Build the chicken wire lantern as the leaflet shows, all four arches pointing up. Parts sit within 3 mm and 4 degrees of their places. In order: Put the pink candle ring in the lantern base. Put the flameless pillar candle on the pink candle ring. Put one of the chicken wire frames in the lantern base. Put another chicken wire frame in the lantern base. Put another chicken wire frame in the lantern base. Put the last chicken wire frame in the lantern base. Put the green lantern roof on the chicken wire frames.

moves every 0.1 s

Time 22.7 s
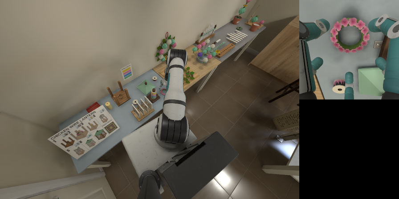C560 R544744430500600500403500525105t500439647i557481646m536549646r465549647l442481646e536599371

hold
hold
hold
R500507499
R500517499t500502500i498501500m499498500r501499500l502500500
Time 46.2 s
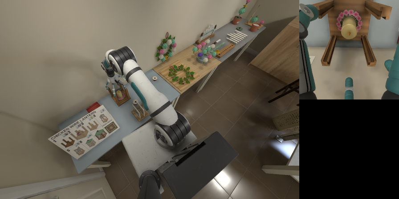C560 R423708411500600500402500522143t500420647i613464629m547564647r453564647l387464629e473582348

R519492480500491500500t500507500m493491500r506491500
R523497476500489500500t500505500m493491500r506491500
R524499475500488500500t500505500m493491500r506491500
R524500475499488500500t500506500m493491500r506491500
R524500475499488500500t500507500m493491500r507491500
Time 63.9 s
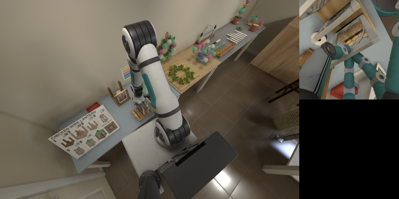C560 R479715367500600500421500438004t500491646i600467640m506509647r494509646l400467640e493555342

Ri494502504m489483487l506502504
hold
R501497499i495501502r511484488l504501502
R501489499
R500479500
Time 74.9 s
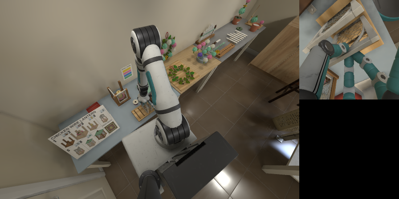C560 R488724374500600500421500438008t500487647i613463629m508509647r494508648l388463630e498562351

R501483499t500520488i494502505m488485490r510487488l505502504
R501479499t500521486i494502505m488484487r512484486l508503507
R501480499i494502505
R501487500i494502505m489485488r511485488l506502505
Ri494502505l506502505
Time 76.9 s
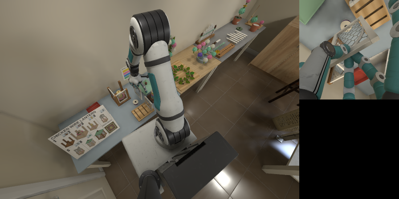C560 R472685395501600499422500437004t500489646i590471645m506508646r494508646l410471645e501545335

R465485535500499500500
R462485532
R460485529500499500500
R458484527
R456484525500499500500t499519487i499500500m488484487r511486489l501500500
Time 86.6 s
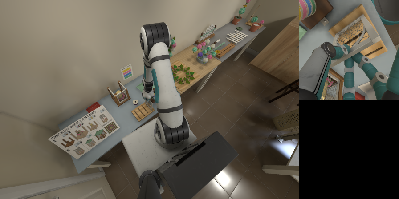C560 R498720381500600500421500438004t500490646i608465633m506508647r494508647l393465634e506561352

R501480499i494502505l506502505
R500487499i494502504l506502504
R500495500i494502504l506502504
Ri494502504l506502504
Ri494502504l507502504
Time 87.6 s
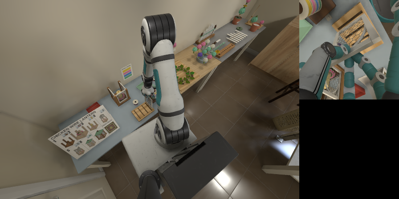C560 R497704382500600500420500440004t500490646i592470643m506508647r494508647l410471645e508550343

R487449505500507500500i497501502
R481450509500510500500
R473458514500514500500
R467467517500517500500
R464478518500518500500
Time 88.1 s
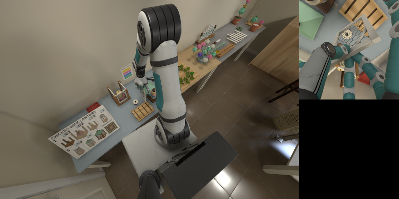C560 R483682389500600501408501461004t500490646i590471645m506508646r494508647l411471645e507540330

R463486518500519500500
R463492518500519500500
R464494518500519501500
R464494518500519501500
R464494518501519501500
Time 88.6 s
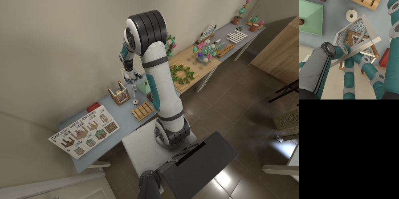C560 R463678399501600500400501496004t500490646i590471645m506508646r494508647l411471645e499545333

R464495518501519500500
R465495518500519500500
R464494518500519501500t501520487m488486488r513481485
R464494518501520501500
R464494518501519501500
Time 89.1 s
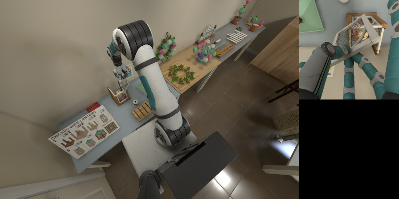C560 R443676409501600501405501532004t500490647i589471645m506508646r494508647l411471645e489553338

R464494518501519501500
R464494518501519501500
R465495518501519500500
R465495518500519500500
R464495518500519501500
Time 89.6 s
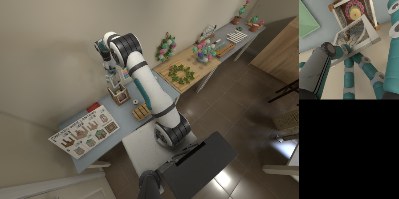C560 R423673419502600501422501563004t500490647i589471645m506508646r494508647l411471645e480566344

R465497518501518501500
R470502516501517501500
R481510510501511501500
R493516504
R500511501
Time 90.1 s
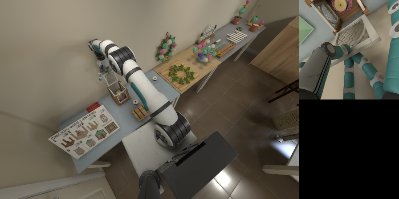C560 R411678425501600501436500577004t500490647i589471645m506508646r494508647l411471645e473583348

Rt501520486m489486489r514481484
hold
hold
R502499499500501500500
hold
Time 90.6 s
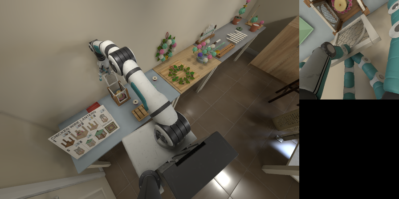C560 R411679425501600502437500578004t500490646i589471645m506508647r495508647l411471645e472583349

R502501499
R501504498
R501508498
R501510499t501520487m489487489
R502515500
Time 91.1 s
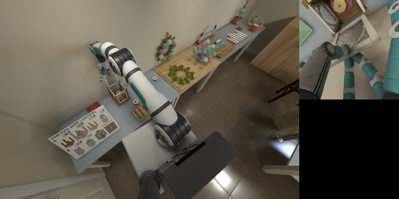C560 R411683424501600502437499578004t500490646i589471645m506508647r495508647l411471645e472585349

R502523499
R502533499
R501542500t501520487
R502547500t501520487
R502549500t501520486
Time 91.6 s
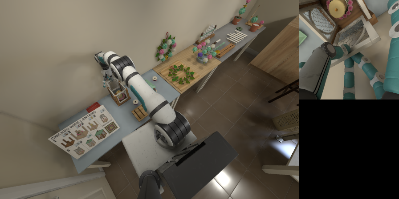C560 R411704424502600501437500578004t500490646i589471645m506508647r495508647l411471645e470596351

R502545499t501520486r514480483
R502538499t501520486
R501528499t501520487
R501520499t501520487
R501512499t502520487
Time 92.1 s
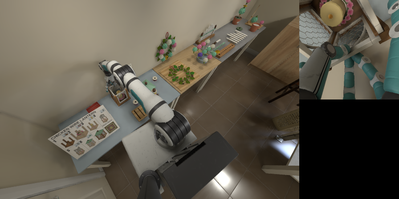C560 R411721424501600502437500578004t500490646i589471645m506508647r495508647l411471645e469611353

Rt502520487
R502500499t502520487
Rt502520487r515480483
Rt502520487
Rt501510494m494494495r508490492
R502499499t500499500m499500500r500499500
Rm500501500r499500500
R502499499r500501500
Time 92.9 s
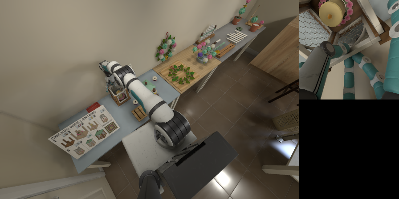C560 R411722425501600502437499578008t500488647i589471645m507509647r493509648l411471645e468613353

Rt500500499m500501499r500501499
Rm501501499r500501499
Rt500495499i502500499m502503499r497503499l498499499
Rt500494500i512496493m502503500r497504500l489496494
Ri513496492m502503500l487496492
Rt500499500i513496492l484495490
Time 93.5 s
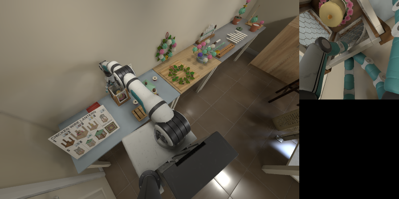C560 R411722424501600502437500578017t500482646i598468641m509513646r491513647l403468641e469612353

Ri512496491l486496490
Rt500501500i510497492l489496492
Ri508497493
Rl497499497
Ri503499498l499500499
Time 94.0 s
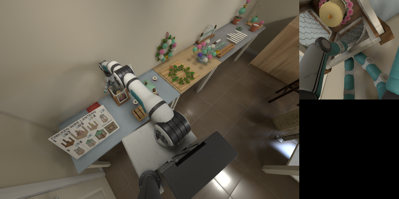C560 R411722424501600502437500578018t500483646i611464630m510514646r490514647l388463630e469612353

hold
Rl497499497
R502498499
hold
hold
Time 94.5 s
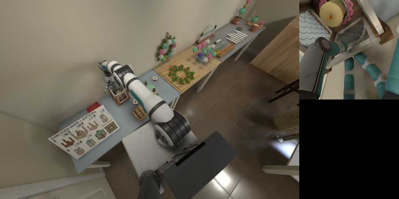C560 R411721424501600502437500578018t500483646i613463629m510514646r490514647l389464631e469612353

R502499499
hold
R502497499t500498500m501502500r499501499
R502489499
R504481500r499501500
R514474503t500496500m502504500r497504500
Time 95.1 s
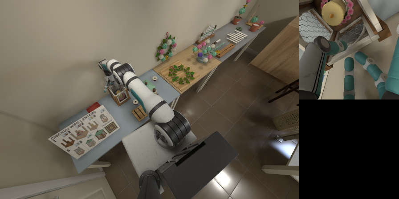C560 R412718424501600502437499578021t500481646i613463629m511515646r490515646l389464631e469608353

R526474507t500493500m504506500r495506500
R540484511t500490500m506508500r494509500
R550498514t500490500m507509500r493509500
R553504515
R553504515499501501500
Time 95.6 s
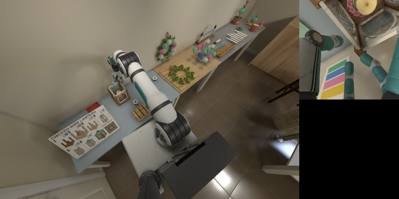C560 R432712430501600502437499578045t500469646i613463629m518524646r482524646l389464631e478594357

R553504515
R554504515
R553505515
R553504515
R553504515500501500500
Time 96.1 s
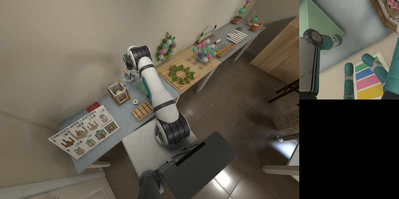C560 R460715439500600501437499578048t500468646i613463629m519526646r481526646l389464631e492590363

R553504515
R552506514
R550509514
R543520512
R533529509
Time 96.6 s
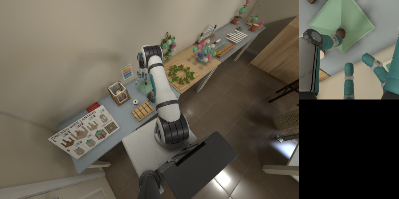C560 R487721447500600500438499579048t500468646i613463629m519526646r481526646l389464630e505594368

R518529505
R507522502500501500500
R501512499
hold
hold
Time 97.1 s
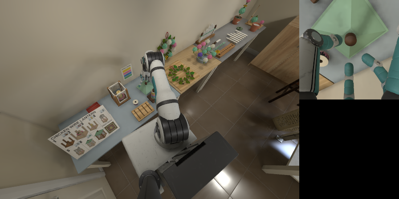C560 R492731448500600500439500579048t500468646i613463629m519526646r481526646l389464630e507603370

hold
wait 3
R499499499
hold
hold
hold
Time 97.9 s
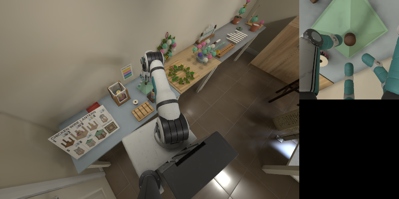C560 R491731448500600500439500579048t500468646i613463629m519526646r481526646l389464630e507603370

R500505499
R500512499t500501500m500499500r501500500l499500499
R500521499t500505500m498497500r503497500
R499525500
R500524499m497497500r502497500l498499498
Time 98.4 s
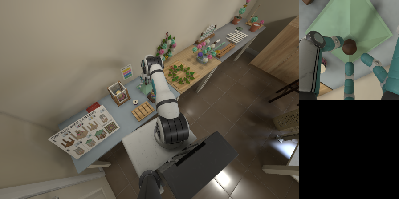C560 R491741448500600500439500579042t500473646i613463629m518524646r483524646l390464632e507611371

R500517499t500503500m497497500r502496500
R501509499t500504500m497497500r502497500
R500503499m498497500r502497500
Rt500501500m501500500r500500501
R500499499t500506497i499500501m497496498r503496498l500500499
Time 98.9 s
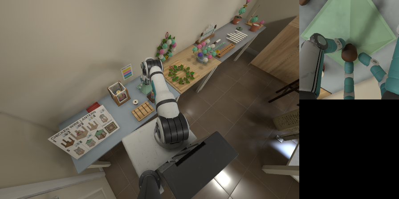C560 R491745448500600500439500579034t500476646i613463629m515521646r485521647l388464630e507616371

Rt500501500i500500499m500499500r500499500l499500499
Rt500504501m498497501r503497500
Rt500497501r502498501
Rm498497501r502497501
Rt500497500m497496500r503496500
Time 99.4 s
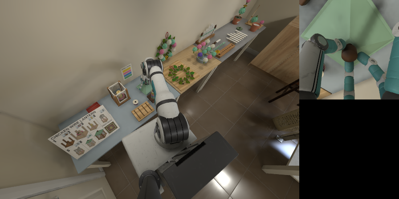C560 R491745448500600500439500579028t500477646i609465633m513518647r488517647l390464632e507616371

Rm496495500r503495500
Rm496495499r504495499
Rt500506497i503499497m496495496r504495496l499499499
Rt500515492i501500499m492490492r507490492l501500501
R501499499t500523487i498501502m489485488r511485488l504501504
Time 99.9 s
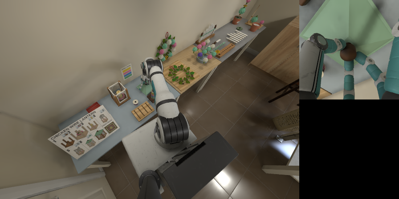C560 R491745448500600500439500579021t500478646i608465634m510514646r490513645l390464632e507616371

R501497499i495502504l507502506
R500490499i495502504l507503506
R500482499i495501504l506502505
R500478500i495501504l505502504
R501479499
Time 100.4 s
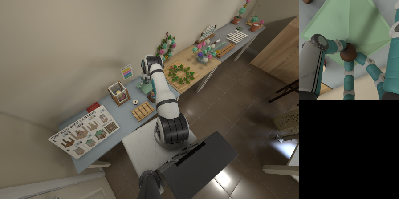C560 R491738448500600500439500579020t500479645i601467639m510514645r491513645l399467639e507611371

R501486499i498501501
hold
Ri499500500
R500498499i496501502
R500496499i495502503l501500500
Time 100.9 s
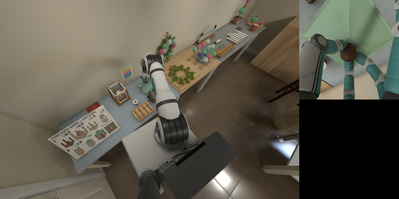C560 R491736448500600500439500579020t500479645i597468641m510514645r491513645l400468640e507608371

R500488499i495502503
R499478498i495502502
R496463497l503501502
R492453494i497501501l505502503
R484448491i498501501
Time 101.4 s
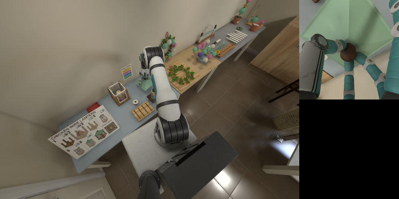C560 R488719447500600500439499579020t500479645i591471644m510514645r491513645l404469642e506595369

R476450487
R468456483499501500500l503501501
R461464479499502500500
R456473477500502500500l503501501
R453480475500502500500l503501501
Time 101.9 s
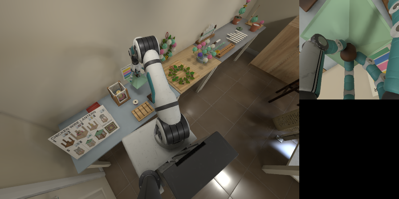C560 R468700437500600500441500581020t500479645i590471645m510514645r491513645l409470644e498577360

R452485474499502500500
R451488474499502500500
R451490474499502500500
R451490474500502500500
R451489474500502500500
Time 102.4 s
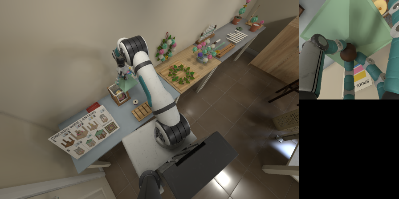C560 R442695423501600500444501583020t500479645i590471645m510514645r491513645l411471645e486573352

R451490474500502500500
R453493475499502501500
R458498478499502501500
R474507486t500521487
R490515493
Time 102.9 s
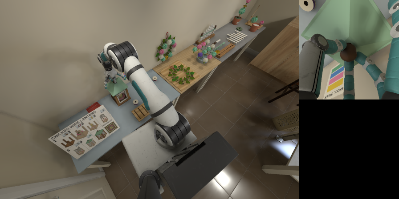C560 R421695413501600499447501585020t500479645i590471645m510514645r491513645l411471645e475576347

R499511499
hold
R502498500
R502498499
R502499499
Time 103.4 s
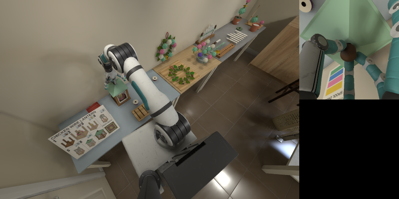C560 R421697413500600499447501585020t500479645i590471645m510514646r491513645l411471645e474578347

R502502500
R502505500
R502507500
R502507500
R502507500
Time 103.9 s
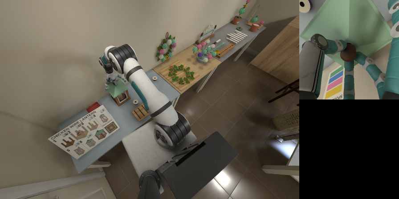C560 R421701413500600499447501585020t500479645i590471645m510514646r491513645l411471645e474580348

R502506499
hold
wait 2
Rt500516491m492489493r508489493
R501499500t500506497m497496498r503496498
Rt500499500m500501500r500501500
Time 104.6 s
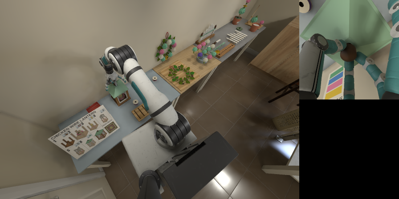C560 R421702413500600499447501585021t500478646i590471645m510514646r490514646l411471645e473581348

hold
R502499499m500501500r500501500
Rt500500499m501501500r499501500
Rt500497500m502502500r498502500
Rt500494500i508497496m505506500r495506500l492497496
Rt500493501i515495491m505506500r495507500l485495491
Rt500496501i516495490l484495491
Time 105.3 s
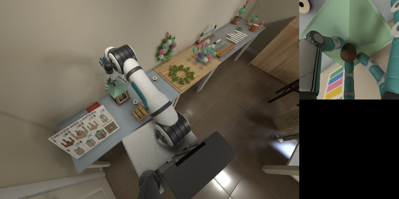C560 R421702413500600499447501585035t500472646i596469642m514520646r486519646l405469642e473581348

Rt500499501i514495490l485495489
R501497500t500499501i510497492m502503501r498503501l490497492
R501490500t500500501i507497494r498502501
R502481500t500499500l495498496
R502469499501500500500t500500499i503499498m501501500
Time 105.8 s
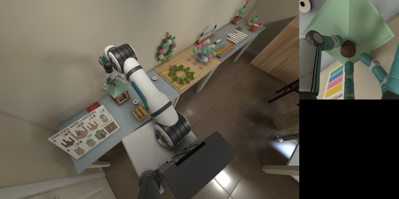C560 R421698413500600499447501585043t500470647i611464630m517524647r483524647l392465634e474578347

R502460499l494498495
R501455499l497499497
R502457500l499500499
R502466500500500500500i501500499
R502476499l498500498
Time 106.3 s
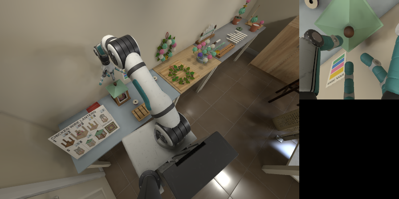C560 R421678413500600500447500584044t500470646i611464631m517524647r483524647l389464631e478567343

R501488499
Ri502499498l497499497
R502499500
hold
Ri501500499
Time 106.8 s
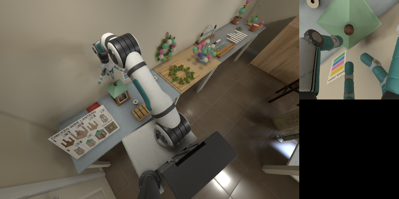C560 R421675413500600500447500584044t500470646i613463629m518524647r483524647l389464631e478565342

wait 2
R502499500
Ri502499498
hold
R502499499i502499498
Ri500500499
